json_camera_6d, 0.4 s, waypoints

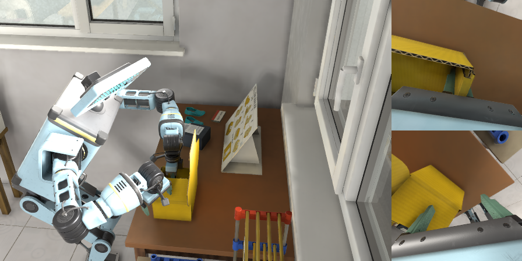R -147 278 1626, 5 60 80, -69 60 -41, 110. L -100 225 1893, 1 83 56, 10 -56 83, 9. Base. Camera 1253, -1 -83 -55
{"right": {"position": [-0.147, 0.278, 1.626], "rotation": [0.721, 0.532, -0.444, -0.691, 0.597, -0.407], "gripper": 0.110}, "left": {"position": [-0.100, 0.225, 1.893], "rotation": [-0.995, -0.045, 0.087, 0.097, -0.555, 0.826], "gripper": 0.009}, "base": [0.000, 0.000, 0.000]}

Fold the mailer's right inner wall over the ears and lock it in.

{"right": {"position": [-0.146, 0.278, 1.630], "rotation": [0.744, 0.515, -0.426, -0.667, 0.611, -0.425], "gripper": 0.110}, "left": {"position": [-0.100, 0.230, 1.896], "rotation": [-0.996, -0.045, 0.076, 0.088, -0.561, 0.823], "gripper": 0.000}, "base": [0.000, 0.000, 0.000]}
